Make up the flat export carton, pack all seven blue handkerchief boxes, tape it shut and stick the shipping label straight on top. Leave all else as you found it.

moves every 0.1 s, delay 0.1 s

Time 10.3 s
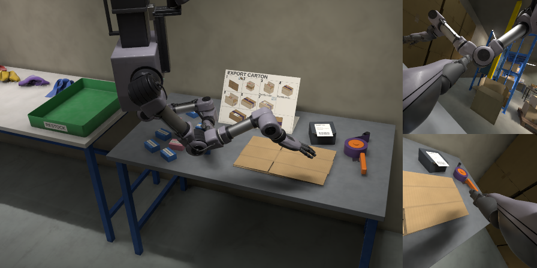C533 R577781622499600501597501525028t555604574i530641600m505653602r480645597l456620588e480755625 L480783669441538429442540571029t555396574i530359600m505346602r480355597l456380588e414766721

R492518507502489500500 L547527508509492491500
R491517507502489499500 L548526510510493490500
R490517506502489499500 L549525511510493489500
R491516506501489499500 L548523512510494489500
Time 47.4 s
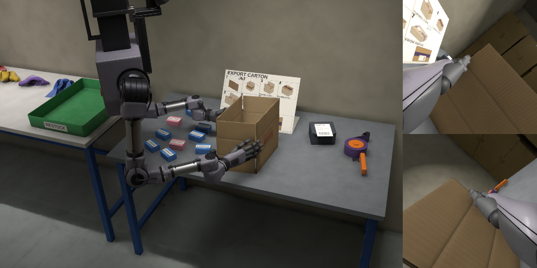C533 R525779654510498600599491490029t555604574i530642598m505654602r480644597l457618590e419767589 L518779706532498405406509468030t555396574i531355595m505347602r480355597l456378585e401768729

R502500481 L498500518i500501501
R502500487 L498500513i500502502
R501500494 L499500506
Ri500499500
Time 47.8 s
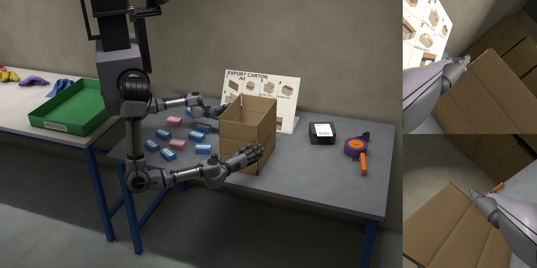C533 R526779647510498600599491490028t555604574i530641600m505654602r480644597l456619589e421765580 L517779714532498405406509468030t555396574i530356596m505347602r480355597l456378585e401766737

R500500500 L500500500
Ri500503496
R499500500 L500501501
R497499499501499502500 L500502507500502504500
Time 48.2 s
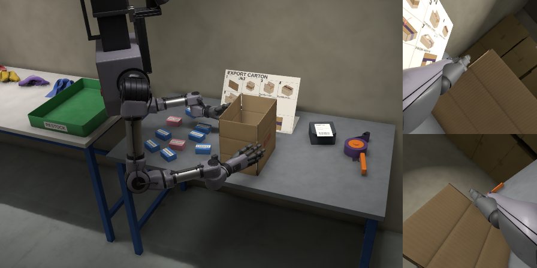C533 R526779646510498600599491490027t555604574i530638603m505654602r480644597l456619589e422765579 L517779714532498405406509468030t555396574i530357597m505347602r480355597l456378585e401766737

R493497499503498504500 L501502515499505508500
R487495498505497508500 L507502526499510515500
R481493497507495511500 L515501532501514520500
R476490497509493514500 L528496530504516524500
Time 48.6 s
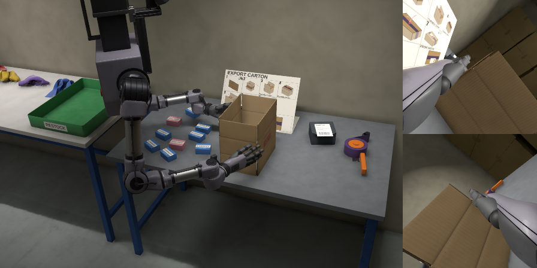C533 R523778645507495600600498492028t555604574i530640601m505654602r480644597l456620589e419764577 L517780720525500403403498475030t555396574i530357597m505347602r480355597l456378585e404764743

R472488497511492517500 L538491521507518524500
R470488497511492519500 L544483506508520522500
R469487498511492520500 L544477494508522520500
R471487499510493519500 L534474486505522518500
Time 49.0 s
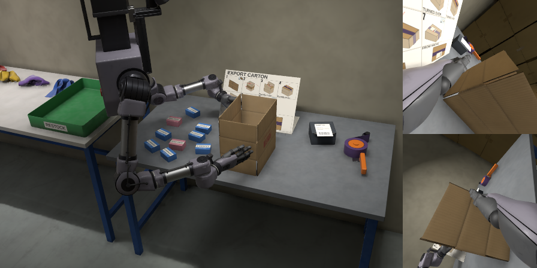C533 R510773644499480598597525505028t555604574i530640601m505654602r480644597l456620588e410759569 L532776729494511401407463501030t555396574i530357597m505347602r480355597l456378585e440754748

R473488500509493518500 L522474485502521516500
R478491500507494514500 L509480490499517512500
R485494500505496510500 L502487495498512508500
R493497500 L499495498499506504500
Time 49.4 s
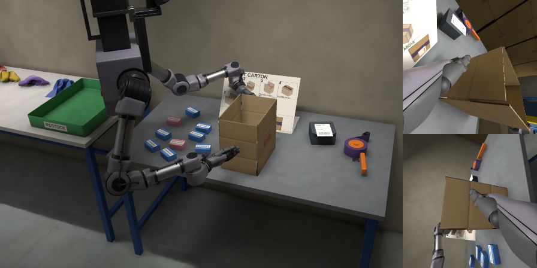C533 R501768643497470595588544516028t555604574i530640601m505654602r480644597l456620588e405755565 L539767724468509406419446523030t555396574i530357597m505347602r480355597l456378585e458743745

hold
R500499500500500500500 L500500500500500500500
hold
hold
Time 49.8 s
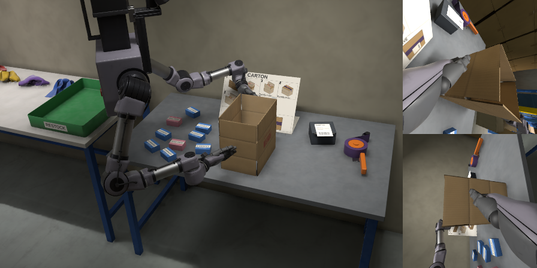C533 R499767643497468595586547518028t555604574i530640601m505654602r480644597l456620588e404754563 L539766724462506408423443528030t555396574i530357597m505347602r480355597l456378585e462740745

hold
hold
R503500506 L497500495
R507500511 L493500489
R511500516499499501500 L488501483500498500500
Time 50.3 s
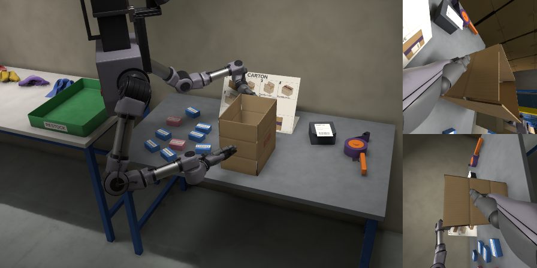C533 R501767645497468595586547519028t555604574i530640601m505654602r480644597l456620588e404756568 L538766722463506407423443527030t555396574i530357597m505347602r480355597l456378585e460742744

R513500515 L486501481500496500500
R515498508497498501500 L483501482500493500500
R515498500495497502500 L482500487499490500500
R517497494494495502500 L481500490499487500500
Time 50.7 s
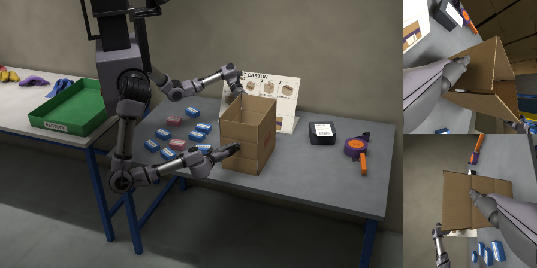C533 R506767649495472596584550519028t555604574i530640601m505654601r480644597l456620588e408761575 L532766715472507404420443519030t555396574i530357597m505345600r480355597l456378585e447753741

R518497492493495502500l500499500 L478501490499485500500r500500499
R518497492493495502500 L478501489499485501500
R518497493493494502500 L478501488498485501500m500503504r500501501
R519497494493494501500l499504495 L478500487497486501500m500504504
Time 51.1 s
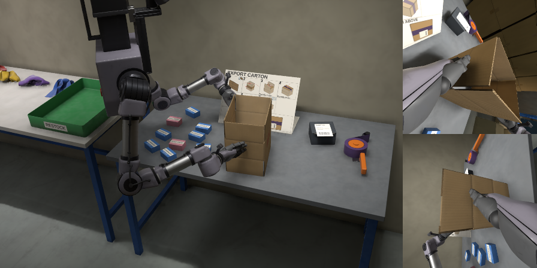C533 R513766646489482598582554519028t555604574i530640601m505654601r480644597l457617591e418761570 L524766711494508400418443501031t555396574i530357597m505344599r480354595l456378585e427763737

R520498495492494500500 L477500487497486500500
R521498497492493500500m500499501 L476500487495487500500m500504504r500503503
R522499498492493500500 L475500487493488500500m500504505r500502503
R522499500491492499500m500498502 L475500488492491499500r500502503
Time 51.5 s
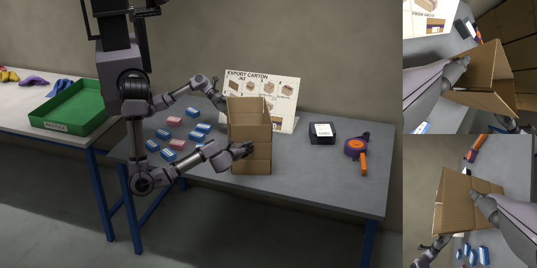C533 R520766644482492598580556519029t555604574i530640601m505655600r480644597l456619589e427761569 L516766707512504401419443488030t555396574i530357597m505346600r480355597l456378585e413767732

R522499500491492499500i500503496m500497503 L474501491491493499500m500504505
R520500495493493499500i500503495 L477501499491495499500r500501501
R517500489495495499500 L480500507493496498500m500504505r500501501
R513500485497497499500i500500499 L485500512m500501501r500499499
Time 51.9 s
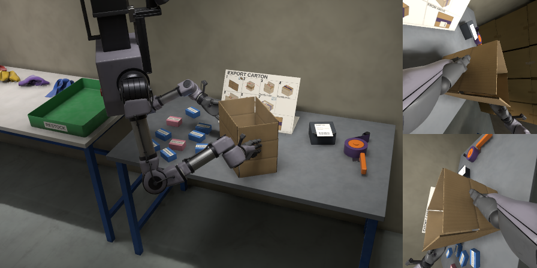C533 R529766643473504596579557520028t555604574i530641600m505652603r480644597l456620589e440761572 L507766704522493403419443486029t555396574i530357597m505349604r480356599l456378585e397767729

R509500485m500501499 L490501513498499500500m500498498
R505500491i500499500 L495501509499500500500m500497497r500499499
R502500497i501504495 Lm500498497r500500499
L500500501r500499499
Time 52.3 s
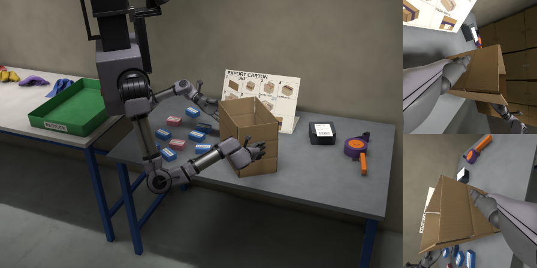C533 R532766638471506596580557520026t555604574i530638603m505653602r480644597l456620589e445759568 L503766708524490403419444486030t555396574i530357597m505347603r480355598l456378585e389765737

Lr500500499
R500500500499500499500
R500502499497499497500 L501502501504501498500
R500504498494498494500 L501505503509502496500
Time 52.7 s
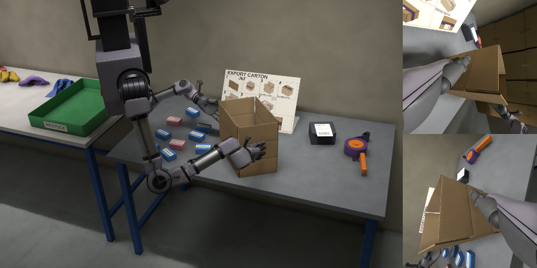C533 R532766638471507596580557520028t555604574i530640601m505653602r480644597l456620588e445759568 L503766709523491403418444486029t555396574i530357597m505347602r480356597l456378585e389764737

R502507497490496488500 L503508506516504493500
R502509496486494484500 L505511509522505491500
R503511495483493481500 L506512513527506489500
R503512493482492480500 L506512515529507489500
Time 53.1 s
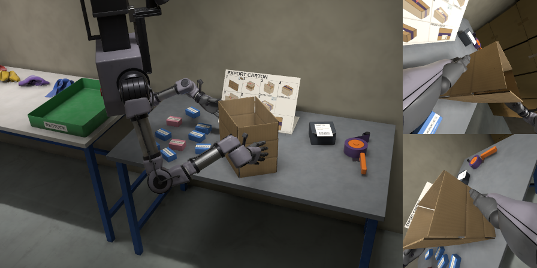C533 R533771636468531590589542517028t555604574i530640601m505653602r480644597l456620588e445760570 L505771712517518403411460477029t555396574i530357597m505347602r480355597l456378585e393765738

R503512492480491480500 L506512518530508489500
R504511490480491481500 L507511520530508490500
R505509489479491481500 L507511523530509491500
R505509487479491482500 L506509524529509492500
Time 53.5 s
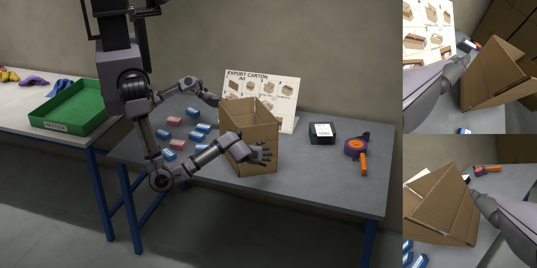C533 R534776632470558576595523520028t555604574i530640601m505653602r480644597l456620588e446761574 L507776720512551415405481475029t555396574i530357597m505347602r480355597l456378585e397765738

R505508485478491483500 L506508526530509493500
R505506484478491484500 L505507528530509494500
R505504482477490484500 L505505530530510496500
R505503481477490486500 L504503532530510497500
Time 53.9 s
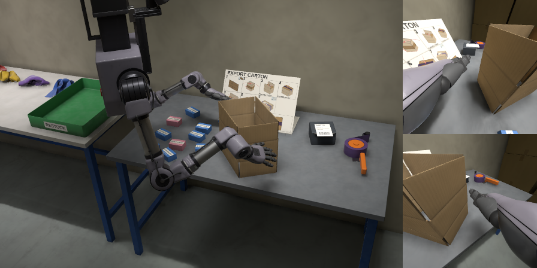C533 R537780624480584550596506528028t555604574i530640601m505653602r480644597l456620588e446762578 L509781732508581442401499484029t555396574i530357597m505347602r480355597l456378585e403766739

R506501479476490486500 L504500534531511498500
R505499477476490487500i500499500 L502498535531511499500
R504498477476490489500i500503496 L501495535529510500500
R503497478477491491500 L500494534527509501500
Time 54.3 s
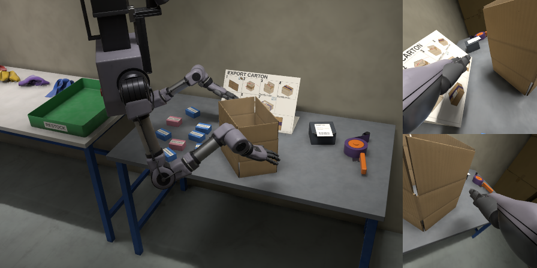C533 R540781614494598517591498541027t555604574i530639603m505653602r480644597l456620588e447764582 L509781748504598480400504500029t555396574i530357597m505347602r480355597l456378585e410765739

R502496484482494493500l500499500 L500495526521507502500
R502496488487496496500 L500496518515505502500
R500499494493498498500l500499500 L499498508
Rl499504495
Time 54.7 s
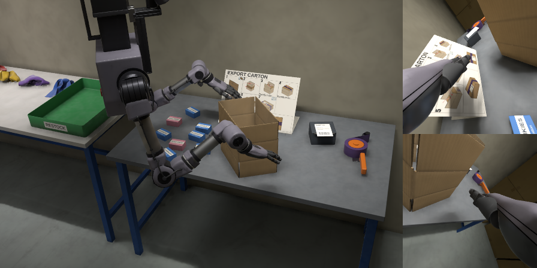C533 R541779607503600494587500549028t555604574i530640601m505653602r480644597l457618591e447765586 L509780759501600506400500509029t555396574i530357597m505347602r480355597l456378585e414765739

Ri500499500
Ri500503496
R501499500
hold
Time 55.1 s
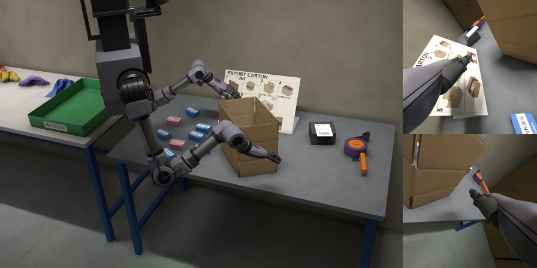C533 R541780607503600493587500549027t555604574i530639602m505653602r480644597l456619589e447765587 L509779759501600507400500509029t555396574i530357597m505347602r480355597l456378585e414765739

R500500500 B502496497
Ri500499500 B504488490
Ri500503496 B507480484
L502501497500500500500 B506481485
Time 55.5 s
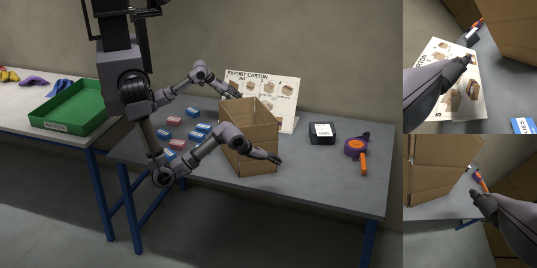C533 R541780603503600493588500547027t555604574i530639602m505653602r480644597l456620589e447765585 L512779755501600507401500511029t555396574i530357597m505347602r480355597l456378585e416765738

hold
hold
hold
Ri500499500
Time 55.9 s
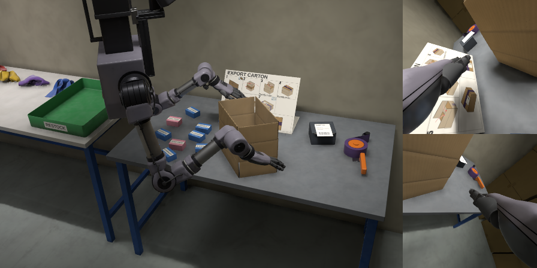C533 R542780596503600494589500546028t555604574i530641600m505653602r480644597l456620589e448765579 L516780749501600507401500513029t555396574i530357597m505347602r480355597l456378585e422765732

Ri500503496
L500500499
hold
hold
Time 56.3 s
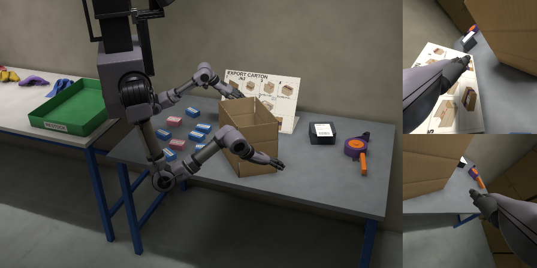C533 R543779596503600493589500546028t555604574i530640601m505653602r480644597l456620588e448765579 L516779749501600507401500513029t555396574i530357597m505347602r480355597l456378585e421765733

Ri500499500
Ri500503497
hold
R500497500 L500497500
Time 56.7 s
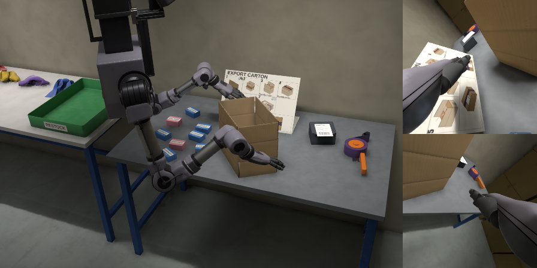C533 R543779596503600493589500546028t555604574i530641600m505653602r480644597l456620588e448765579 L516780749501600507401500513029t555396574i530357597m505347602r480355597l456378585e421765733

R500491500i500500499e500491500 L500491500e500491500
R500484500i500500499e500483500 L500484500e500483500
R500477500i500500499e500477500 L500477500e500477500
R500474500i500503496e502477499 L500474500e502477501
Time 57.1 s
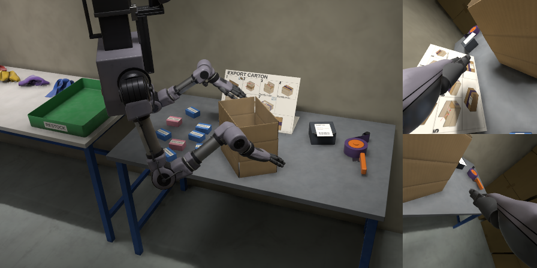C533 R543775596503600493589500546027t555604574i530640601m505653602r480644597l456620588e448761579 L516775749501600507401500513029t555396574i530357597m505347602r480355597l456378585e421761733

R500472500e502477499 L500472500e502477501
R500476500e501478500 L500476500e501478501
R500479500e500478500 L500479500e500478500
R500480500e500478500 L500480500e500478500
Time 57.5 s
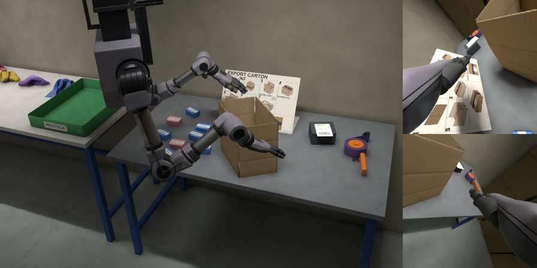C533 R543764596503600493589500546028t555604574i530640601m505653602r480644597l456620588e449752579 L516764749501600507401500513029t555396574i530357597m505347602r480355597l456378585e422752733

R500479500e499478500 L500479500e500478500
R500478500e500478500 L500478500e500478500
R500478500e500478500 L500478500e500478500
R500479500l500499500e500479500 L500479500e500479500
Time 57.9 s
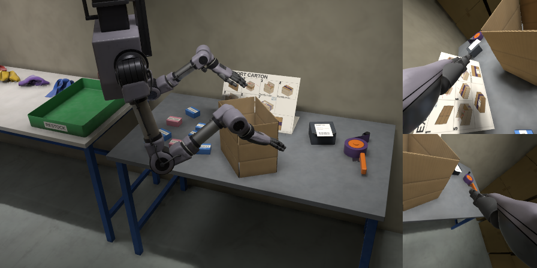C533 R543755596503600493589500546028t555604574i530640601m505653602r480644597l456620588e448743579 L516755749501600507401500513029t555396574i530357597m505347602r480355597l456378585e422743733

R500480500e500479500 L500480500e500479500
R500481500l500499500e498479500 L500481500e499479499
R500487500l499504495e497481501 L500487500e498481498
hold
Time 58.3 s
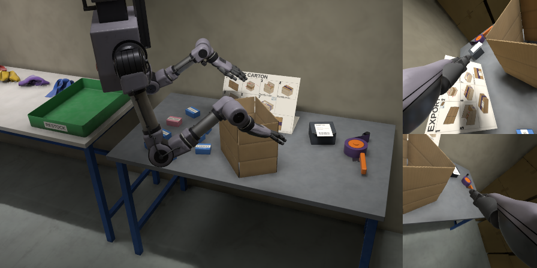C533 R543747596503600493589500546028t555604574i530640601m505653602r480644597l457617591e448734579 L516747749501600507401500513029t555396574i530357597m505347602r480355597l456378585e422734733

hold
R500500500
hold
hold
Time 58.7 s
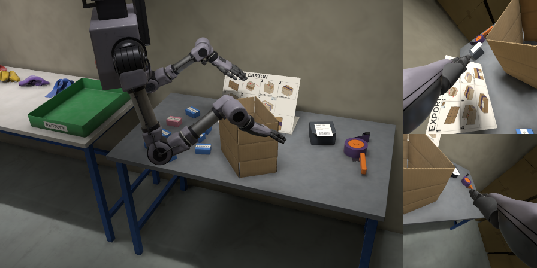C533 R543747596503600493589500546028t555604574i530640601m505653602r480644597l456620589e448732579 L516747749501600507401500513029t555396574i530357597m505347602r480355597l456378585e421732733

R500502502500496501500 L499501499500503501500
R500506505499490503500i500499500 L499504497500508501500
R501510509499482504500i500503496 L498508494499514502500
R500513512499476505500 L497511492499519503500
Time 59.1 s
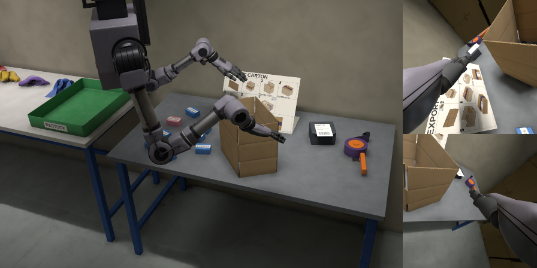C533 R542748597501600493584503554027t555604574i530639603m505653602r480644597l456620589e449732579 L516748748500600507402499520029t555396574i530357597m505347602r480355597l456378585e421732734

R500514513500472505500 L496511491498522503500
R500512514501470505500 L496511490498523502500
R500509514502469503500 L495509490497524501500
R499507514504469502500 L495508490496523500500
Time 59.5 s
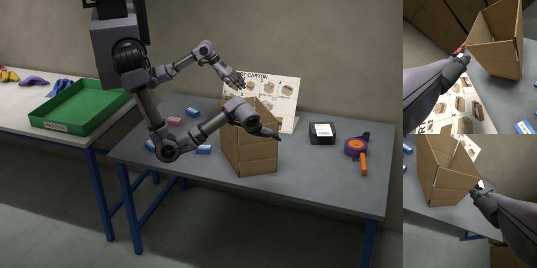C533 R542754603498600492556508583028t555604574i530640601m505653602r480644597l456620588e455730580 L514752744498600505413496550029t555396574i530357597m505347602r480355597l456378585e421730738

R499505514506470500500i500499500 L494507491496523499500
R500503512507473499500i500503496 L495505492496520499500
R500501509506479499500 L496503494497515499500
R500500506504486499500 L498502497497510499500
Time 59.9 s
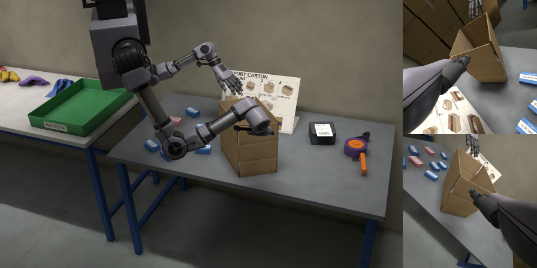C533 R542756608500600499518501598027t555604574i530639602m505653602r480644597l456620588e463727580 L512755740500600500433500574029t555396574i530357597m505347602r480355597l456378585e422728742

R499500504 L498501498
R500500501501498500500i500499500
R500500500i500503496 L500500500500500500500
hold
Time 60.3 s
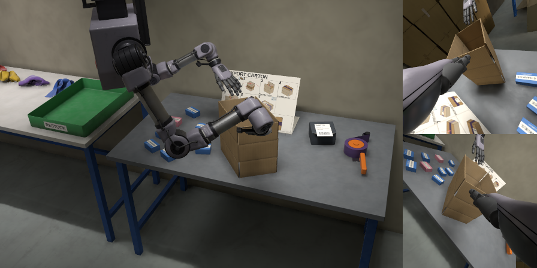C533 R542756610500600502509498600027t555604574i530639602m505653602r480644597l456620588e465726580 L511755739501600498437502578029t555396574i530357597m505347602r480355597l456378585e422728744

hold
R499504504 L500504496
R498508509 L502508490
R496512518i500499500 L504513482
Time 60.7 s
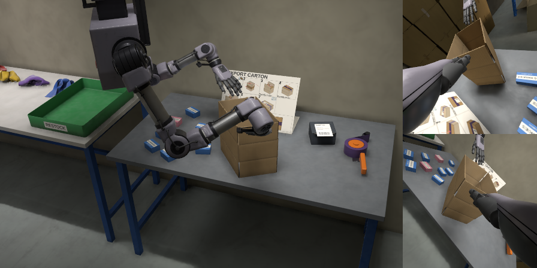C533 R542757611500600502509498600028t555604574i530641600m505653602r480644597l456620588e465726581 L512756738501600499437502578029t555396574i530357597m505347602r480355597l456378585e422728743

R494515524i500503496 L507515475
R492515531 L508515469
R491514533 L509513467
R491516533 L509516468
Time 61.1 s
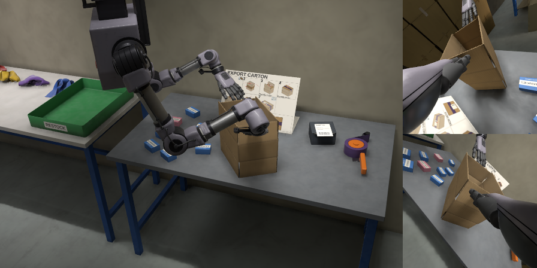C533 R539763622500600502509498600028t555604574i530641601m505653602r480644597l456620588e461730594 L515763727501600498437502578029t555396574i530357598m505347602r480355597l456378585e427732727

R490521531i500499500l500499500 L509521469
R491526524i500503497 L506527474i500499499
R494528516l499502497 L504528481m500501501
R497524504l499504495 L502524489
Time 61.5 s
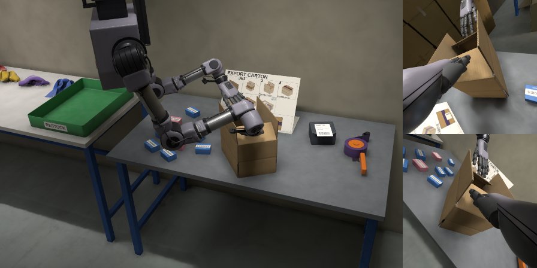C533 R536771632500600503510497599028t555604574i530640601m505653602r480644597l457618591e458731602 L518771717502600498437503578030t555396574i530357597m505347601r480355597l456378585e429734716

R501516493i500500499 L501515495501502501500m500500501
R503508486i500500499 L505500501501507501500m500500501
R504503484i500501499m500498503 L510486504500513500500m500502503
R503501488i500501498 L519471506500520499500
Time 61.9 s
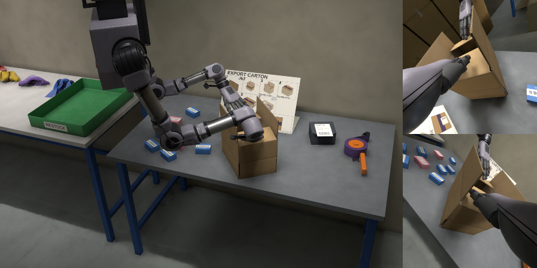C533 R536776629501600504509496600030t555604574i530643598m505657598r480644597l456620589e458731600 L521772716502600497444504583031t555396574i530357597m505344600r480355597l456378585e433733715

R502501494i500501498m500497505 L522466506499523500500
R501501497i500500498m500495506 L521468505499520500500m500502502
Ri500501498m500494507 L515477504499515500500
Ri500501497m500494507 L507489501
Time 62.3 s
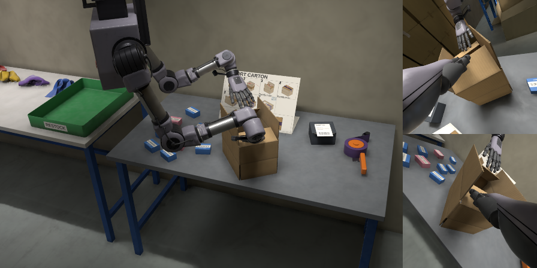C533 R537775628501600504508496600030t555604574i530642598m505656599r480644597l456620589e458731599 L528761718502600495467505594029t555396574i530357597m505348603r480355597l456378585e446728720

Ri500501496 L502496500m500499499
Rm500494507
Rm500493508 L500500499500500500500m500499499
Ri500500501
